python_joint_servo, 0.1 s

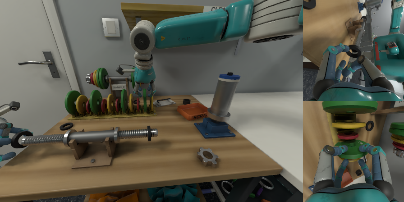R joints 82 32 -76 82 -119 79 -55, 587 -98 110, 43 -7 -90, 51 -80 30, 41, tips 0 -27 123, 27 0 123, 0 28 123, -28 0 123. L joints 41 51 -46 61 -39 92 -75, 440 262 62, -30 -91 -27, 43 -38 82, 2, tips 0 -23 85, 23 0 123, 0 -38 123, -20 0 122. Torso joints 426. Base. Head -14 24. Camera 167 -23 253, 89 -22 -40, -25 -97 0
right.servo_j([1.437, 0.550, -1.324, 1.435, -2.082, 1.377, -0.962])
right.gripper.move(0.041)
right.move_thumb(0.000, -0.027, 0.123)
right.move_index(0.027, 0.000, 0.123)
right.move_middle(0.000, 0.028, 0.123)
right.move_ring(-0.028, 0.000, 0.123)
left.servo_j([0.719, 0.892, -0.805, 1.072, -0.686, 1.605, -1.303])
left.gripper.move(0.002)
left.move_thumb(0.000, -0.023, 0.085)
left.move_index(0.023, 0.000, 0.123)
left.move_middle(0.000, -0.038, 0.123)
left.move_ring(-0.020, 0.000, 0.122)
torso.move(0.426)
base.move(0.000, 0.000, 0.000)
head.move(-0.248, 0.415)

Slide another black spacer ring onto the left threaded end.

right.servo_j([1.432, 0.544, -1.328, 1.421, -2.087, 1.367, -0.967])
right.move_thumb(0.000, -0.028, 0.124)
right.move_index(0.027, 0.000, 0.124)
right.move_middle(0.000, 0.027, 0.123)
right.move_ring(-0.027, 0.000, 0.123)
left.servo_j([0.717, 0.889, -0.804, 1.091, -0.687, 1.589, -1.293])
left.move_thumb(0.000, -0.023, 0.084)
left.move_index(0.013, 0.000, 0.119)
left.move_ring(-0.011, 0.000, 0.119)
